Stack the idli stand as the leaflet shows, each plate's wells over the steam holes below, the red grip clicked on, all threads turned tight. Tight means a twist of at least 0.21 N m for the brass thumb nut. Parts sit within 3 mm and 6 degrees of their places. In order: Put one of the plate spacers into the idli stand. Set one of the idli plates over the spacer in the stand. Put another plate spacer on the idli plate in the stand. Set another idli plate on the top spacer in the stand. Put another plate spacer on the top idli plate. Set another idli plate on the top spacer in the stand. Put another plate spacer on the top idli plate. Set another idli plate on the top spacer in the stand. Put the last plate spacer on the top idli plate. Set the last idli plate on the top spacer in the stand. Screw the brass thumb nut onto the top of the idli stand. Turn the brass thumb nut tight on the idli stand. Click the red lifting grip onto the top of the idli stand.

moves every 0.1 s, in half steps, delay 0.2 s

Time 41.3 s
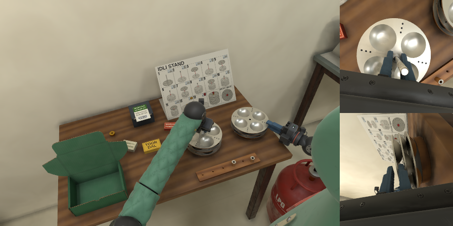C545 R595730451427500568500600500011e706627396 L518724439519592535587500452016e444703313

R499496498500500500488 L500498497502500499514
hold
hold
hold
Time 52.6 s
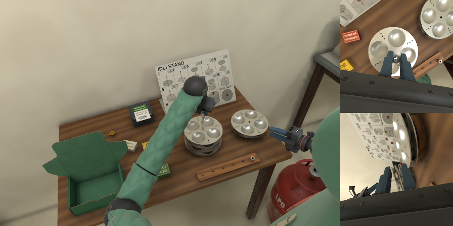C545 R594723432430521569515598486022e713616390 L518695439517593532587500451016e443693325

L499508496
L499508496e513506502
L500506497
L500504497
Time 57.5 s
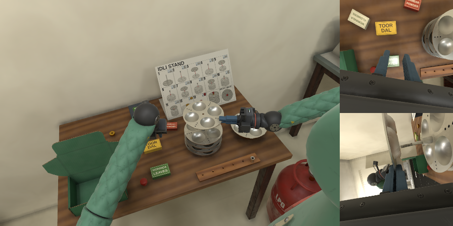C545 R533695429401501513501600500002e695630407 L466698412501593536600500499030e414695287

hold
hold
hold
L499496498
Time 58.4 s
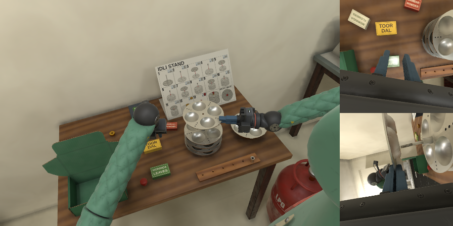C545 R533695429401500513500600500002e695630407 L465698413500593536600500499030e414695287

R500504497
R499506496
R500508494
R500508494
R499508496
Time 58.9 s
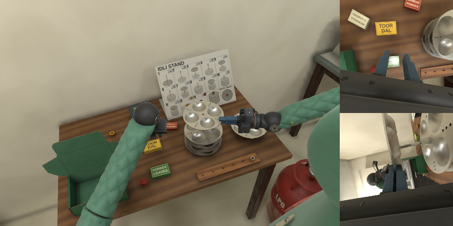C545 R533697429401500513500600500002e695630407 L465698413500593536600500499030e414695287

R499508496
R500508497
R500508497
R499506496
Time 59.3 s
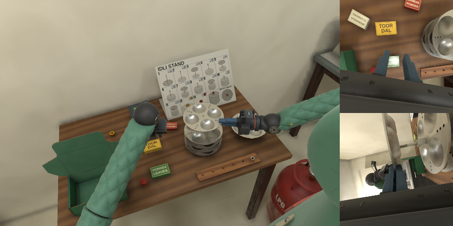C545 R533699429401500513500600500002e694632408 L465698413500593536600500499030e414695287

R499502496
hold
hold
R499514498
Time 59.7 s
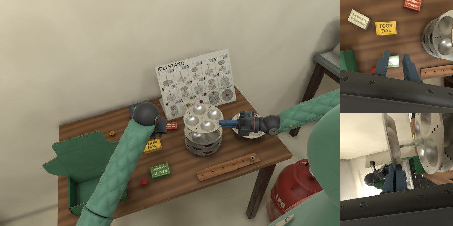C545 R533701429401500513500600500002e693633408 L465698413500593536600500499030e414695287

R499532498
R499548498
R499552498
R499542496
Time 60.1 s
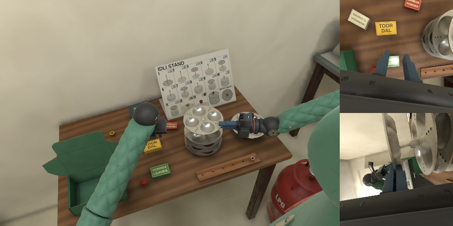C545 R533705429401500513500600500002e692634408 L465698413500593536600500499030e414695287

R500524497500500500511
R499508496
hold
hold
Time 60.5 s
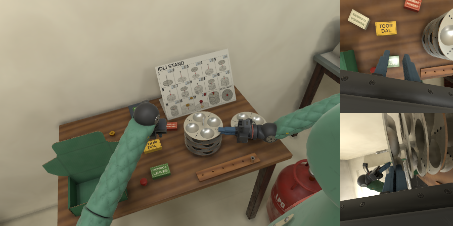C545 R533714429401500513500600500002e689639410 L465698413500593536600500499030e414695287

L502498496
L515500496500504500500
R502498499 L533504496500508500500
R510498497 L563510494500514500500
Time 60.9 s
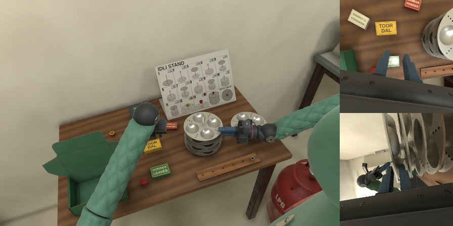C545 R533714429401500513500600500013e689639410 L465698413500593536600500499030e414695287

R522496495 L590516492500520500500
R538496492 L606520492500526500500
R549496490 L610522491500526500500
R543498489 L609520492500526500500e545520535
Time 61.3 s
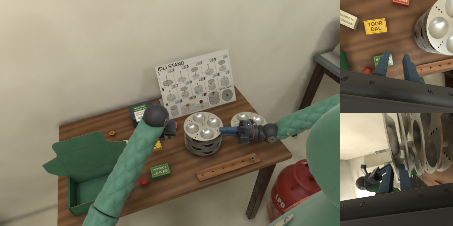C545 R535715429401500513500600500013e690638409 L477701412504593536599500489030e418697290

R530498493500500500525 L607520490500526500500
R526498499502504499500 L606522489499526498500
R534500506500506497500 L607522490499526498500
R556506513498512494500 L609522489500526500500
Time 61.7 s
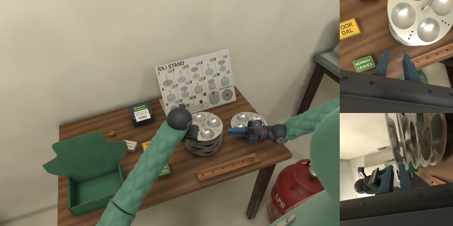C545 R544715427401500513500600500013e695634406 L500706411510593534596501471030e426700297

R581512521496518493500 L609520489502528499500e552514537
R597516525498520491500 L612520489502528499500e556514539
R601514527498520491500 L609520489500526500500e556510539
R600516528497522490500 L604520490500526500500e555506540
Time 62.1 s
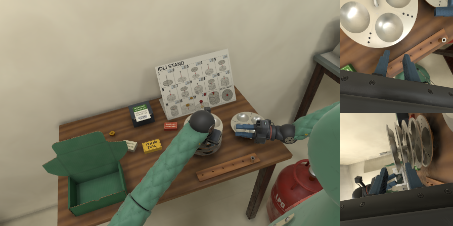C545 R556717431402504521504600498038e701629401 L524711410517593531588500452030e436703304

R600516528497522490500 L604524490499526498500e558506540
R601516527497522490500 L603528489499526498500e558508537
R603514528497522490500 L603536489500528500500e558508535
R597514525497520490500 L590546489502528499500
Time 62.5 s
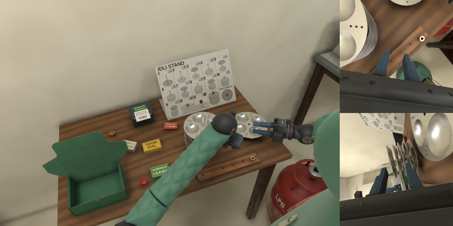C545 R577721437407511535510599495038e709620394 L546716408522594527577500437030e447705311

R590514523498520491500 L576554491502526499500
R570510517499516493500 L546550492500518500500
R543504511499510496500 L520536496500512500500
R520500504 L503520497
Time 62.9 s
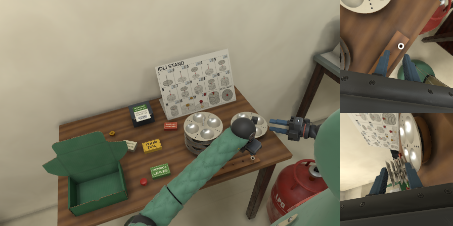C545 R598724443414518548516598490038e715612388 L566726406527594522563500423030e456707316

hold
R500496497
hold
L502498499
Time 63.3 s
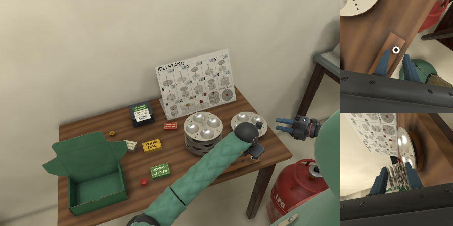C545 R604725445417520552517598489038e716610387 L569732406528594521559500419030e458708316

L506510500
L510522505502500499500
L512534508
L514536507
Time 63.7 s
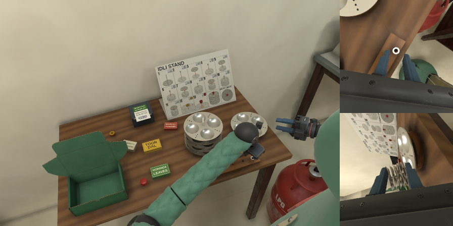C545 R605725445417520552517598489038e716610387 L569733407528594521559500419030e458708316

L508532504
L503522500
hold
L500502497
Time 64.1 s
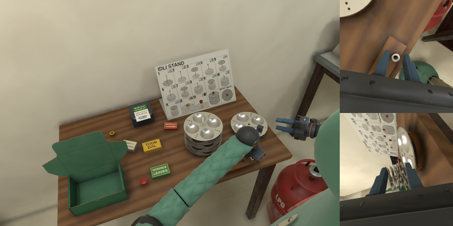C545 R604725445417520552517598489038e716610387 L572740408529593521559500419030e461709316

hold
L500496497500500500470
L500496497e511502501
hold
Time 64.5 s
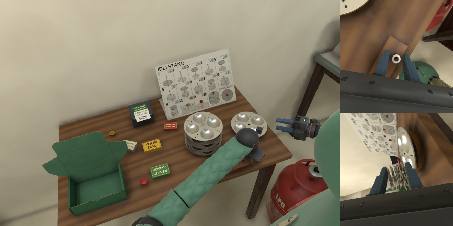C545 R604725445417520552517598489038e716610387 L572742409529593521559500419030e461710315

hold
hold
hold
L500484497
L497468500
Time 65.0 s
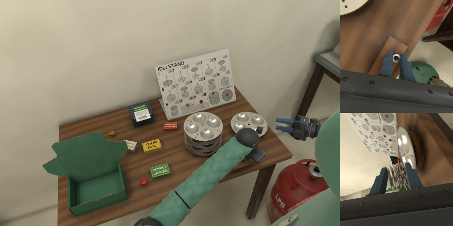C545 R604725445417520552517598489038e716610387 L572742408529593521559500419016e461710314

L484446509500496500500
L465430517500490500500
L447424527500484500500
L435424534500482500500e480478520
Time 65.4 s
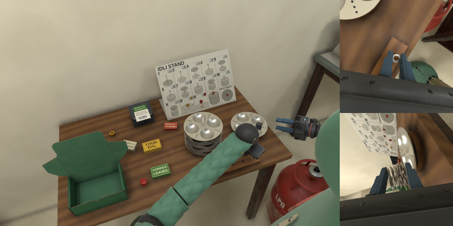C545 R604725445417520552517598489038e716610387 L569734410528593522561500421016e460708316

L426424539500482500500
L427428538500484500500
L427428541500484500500
L427430541500484500500
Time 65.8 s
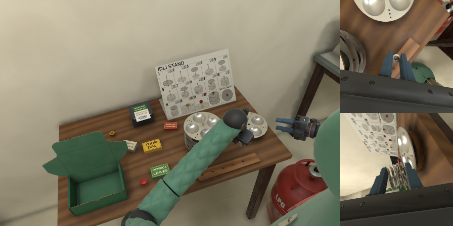C545 R604725445417520552517598489038e716610387 L556719418526593525570500429016e454704319

L424428541500484500500e480468522
L426430539500484500500e481470521
L421432540501482502500e481466524
L420436542501482502500e478464524
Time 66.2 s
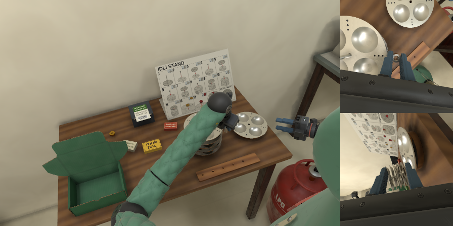C545 R604725445417520552517598489038e716610387 L540705426523593528578499437016e448697323

L418446543500482500500e478466521
L424464541500484500500e482472516
L447492527501490502500e491486508
L470512515501494502500
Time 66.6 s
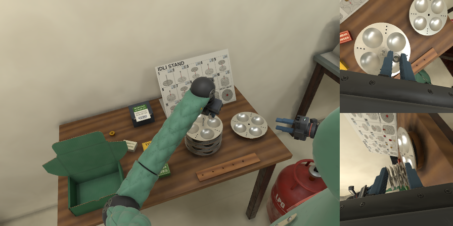C545 R604725445417520552517598489038e716610387 L523693436519593530585499448016e442690326

L490514503
hold
hold
hold
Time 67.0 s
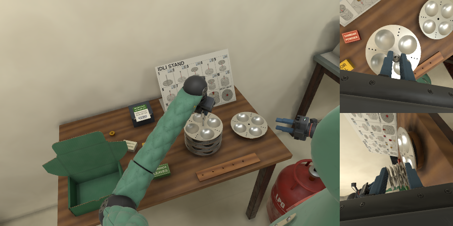C545 R604725445417520552517598489038e716610387 L518695439517593531587500451016e440689326

hold
L498500494
L496504493
L498508494
L499508496
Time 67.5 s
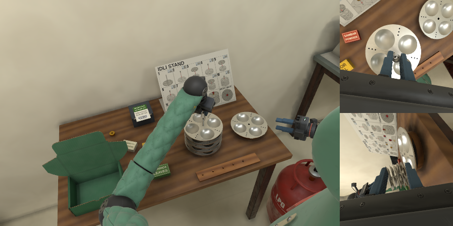C545 R604725445417520552517598489038e716610387 L518695439517593531587500451016e440689325

L500508497
L500506497
hold
hold
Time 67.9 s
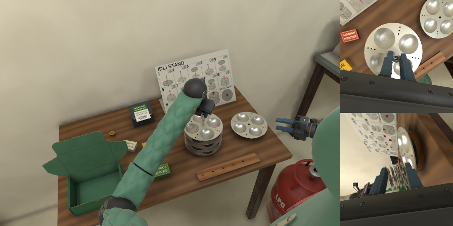C545 R604725445417520552517598489038e716610387 L518698439517593531587500451016e440690324

hold
R494508500501500502500 L497512497
R490522503504500505500 L497530497
R482538507506502508500 L499546498
R478542511506502510500 L500550497
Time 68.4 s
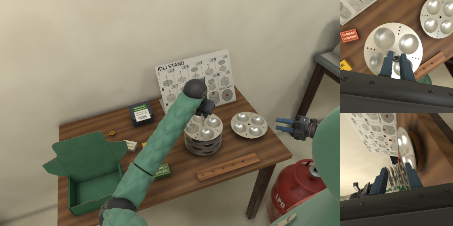C545 R604726445417520552517598489038e715611387 L518699439517593531587500451016e440691324

R476532512504500507500 L500540497
R476516512503500503500 L499524496500500500514e513512497
R475504511 L499508496
R475500511
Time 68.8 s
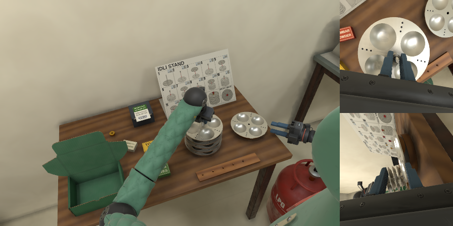C545 R600734448416513553511599493038e710621393 L518709439517593531587500451016e440694321

R478500511e481518518
R482500510
hold
hold
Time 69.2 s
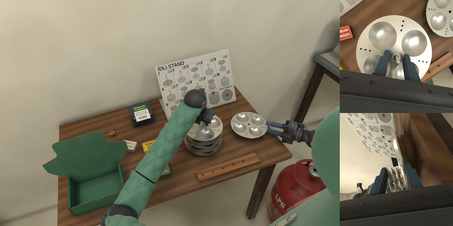C545 R595736451416513553511599493038e708624395 L517711439517593531587500451030e441695320

R500496497
R499496498500500500461
L500496497
hold
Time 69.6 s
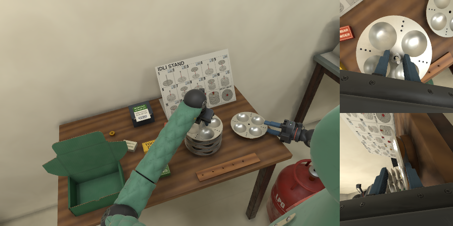C545 R594736452416513553511599493038e707625396 L517711439518593531587500451030e441695320

R499496496
hold
hold
hold
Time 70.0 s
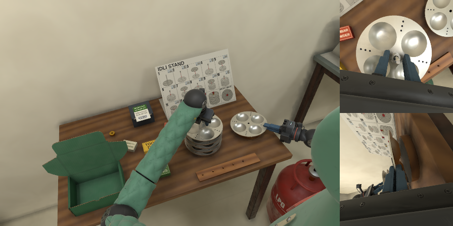C545 R594736452416512553510599493002e707625396 L518711439518593531587500451030e441695320

hold
L494492487
R500496497500500500500 L489488475503500500500
R500486497503500503500 L479482460
R497472497504498507500 L473478450500500500500
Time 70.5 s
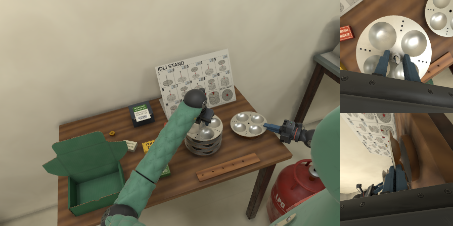C545 R594736452416512554510599494002e707625396 L517710438518593531587500451030e440695320

R495450497509496513500 L474480454
R489430496511492517500 L482486466
R468418493508484512500 L482488473
R445412491502476506500 L474488472500498500500
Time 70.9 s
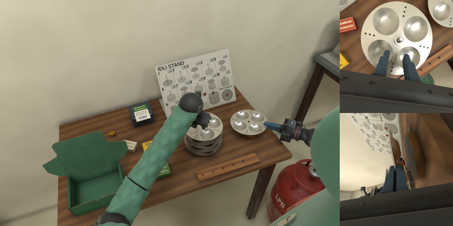C545 R593731451415506553505600496002e708624395 L513707430517593532587500451030e434696313

R429410487501474502500 L454488458500494500500e476504465
R425412485501474502500 L437482441500492500500e464506449
R420416484501474502500 L425478430500490500500
R416420485501472502500 L422478427500490500500
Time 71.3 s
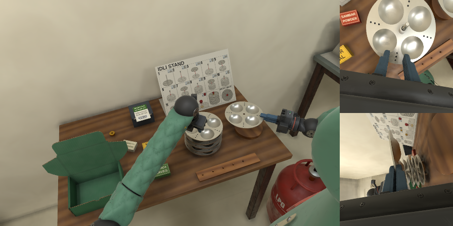C545 R584714450408501540501600500002e710618394 L507705423517593532588500453030e429696308

R412430486500472500500 L421478428500490500500
R409442485500472500500 L424480428500492500500
R401456485500472503500 L424480428500490500500e456492430
R398470484500472503500 L425480430497490500500e459492430
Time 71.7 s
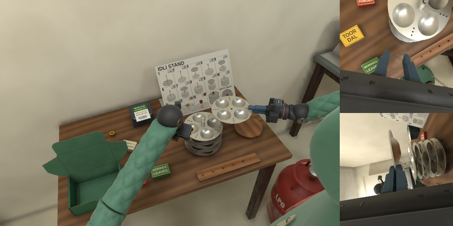C545 R566698447402501521501600500002e709617395 L491701409515593534591501459030e418696292

R399486483500474500500e432538563 L424478428497492500500e459486427
R406500485500478500500 L422478427500492500500
R430510486501484502500 L421478425500490500500
R460516490501490502500 L422480427500490500500
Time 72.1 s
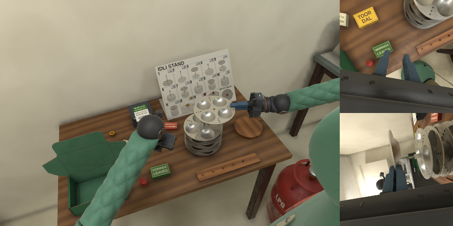C545 R545693444400501500501600500002e699623405 L475697394512593534594500466030e408694275

R488508495 L428478430500490500500
R497502497498498501500 L430478433500492500500
L450486450500494500500
L464490467
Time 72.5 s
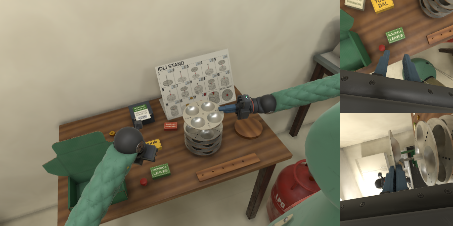C545 R535695443400501492501600501002e691628411 L458693379510593535596500472030e399688256

R499496498 L484496485
L493498495
hold
hold
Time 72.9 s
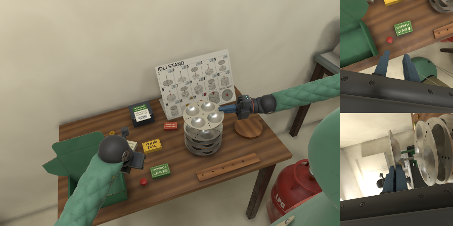C545 R535695443400501492501600500002e691628411 L451690372509593536597500475030e395684246

L500496494
hold
L500496494
R500496494 L500498494
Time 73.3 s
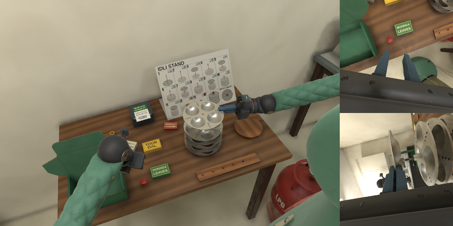C545 R535696443400500492501600500002e691628411 L450691372509593535597500475030e395683246

hold
hold
hold
R499498498
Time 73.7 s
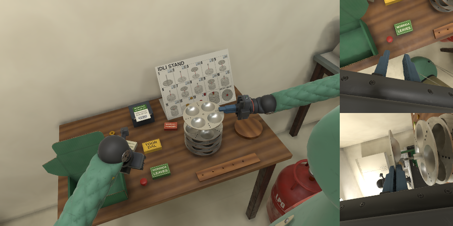C545 R535695443400500492501600500002e691628411 L451691371509593535597500475030e395683245

R499502498
R499506498
R500508497
R500508500
R500508500
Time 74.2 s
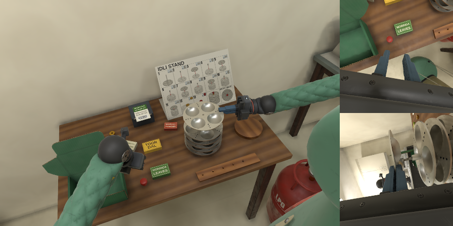C545 R535697443400500492500600500002e690628411 L451691371509593535597500475030e395683245

R499508498
R499508496
R499508496
R500506497
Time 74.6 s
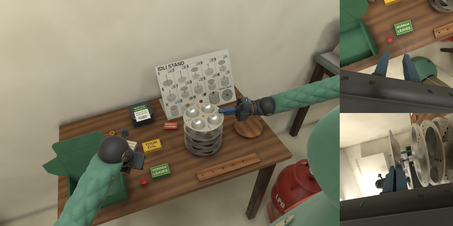C545 R535699443400500492500600500002e690630412 L451691371509593535597500475030e395683245

hold
hold
hold
R499506496
R497516497
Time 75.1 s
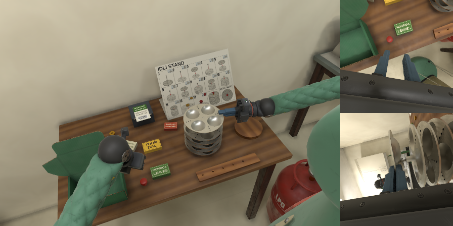C545 R535701443400500492501600500002e689630412 L451691371509593535597500475030e395683245

R497520497
R500520497
R500518497
R499512496500500500511
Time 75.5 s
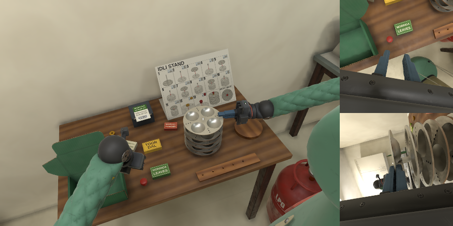C545 R535705443400500492500600500002e688632413 L451691371509593535597500475030e395683245

R499504496
hold
hold
R500498497
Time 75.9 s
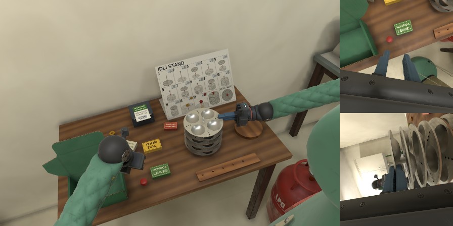C545 R535708443400501492501600500012e687634413 L451690371509593535597500475030e395683245

R509498498
R521498500
R540496500
R548496501
R544496499
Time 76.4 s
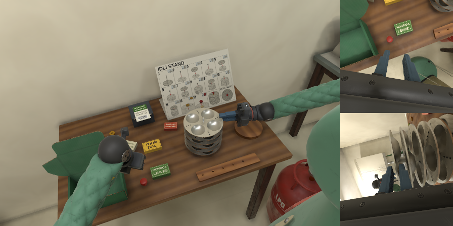C545 R537708443400500492501600500013e688633412 L451691372509593535597500475030e395683245

R528494499500502500532
R513480500497504500500
R500460500492508499500
R486436502483516496500
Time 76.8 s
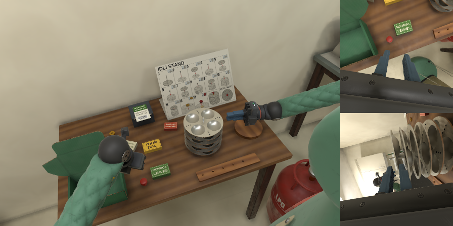C545 R545708444400501492501600500013e693630409 L451690371509593536597500475030e395683245

R475422505476522494500
R458420507472526495500
R446434507472526495500
R440456506476522497500e479514518
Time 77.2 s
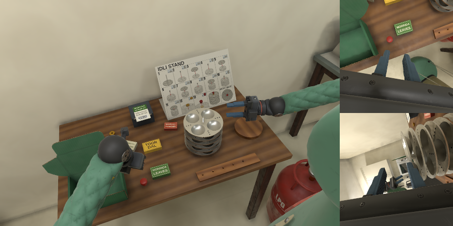C545 R543696445400503503502599488045e697625406 L451691372509593535597500475030e394683245

R438470508479520497500
R440478506482518497500
R443486504483516496500
R449490501485514497500
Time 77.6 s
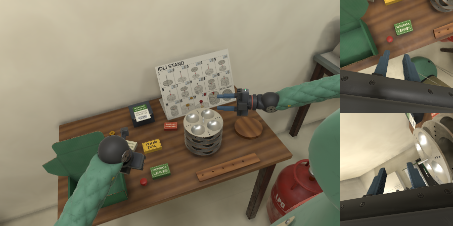C545 R531686447402508518502595470045e695627408 L451691371509593535597500475030e395684245

R449494501486512499500
R450494503487512498500e449510538
R441496505487514498500e436500549
R430498507485516497500e419494559
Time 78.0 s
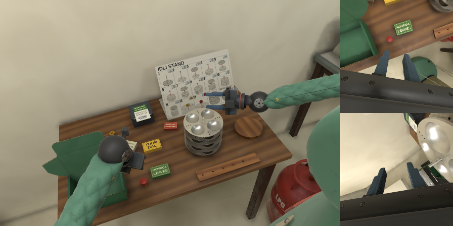C545 R520685449404512527500591459045e689634411 L451690371509593535597500475030e394684245

R421502506480518496500e411490562
R410500508476520494500
R397502509474524494500
R391500508474526494500
